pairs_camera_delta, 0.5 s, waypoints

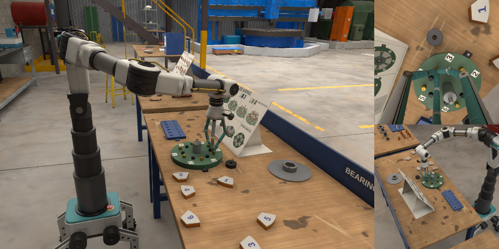R 120 104 1245, -2 93 37, -96 8 -26, 0, tips 0 -5 200, 6 4 201, -6 4 200. Base. Camera 1434, 1 -93 -37

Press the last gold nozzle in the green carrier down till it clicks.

position x=-2 y=+16 z=+5 rotation rx=+0.0 ry=+0.0 rz=-0.1 thumb thumb_x=+0 thumb_y=+11 thumb_z=-4 index index_x=-14 index_y=-8 index_z=-6 middle middle_x=+11 middle_y=-6 middle_z=-5 | base forward=+0 left=+0 turn_left=+0.0
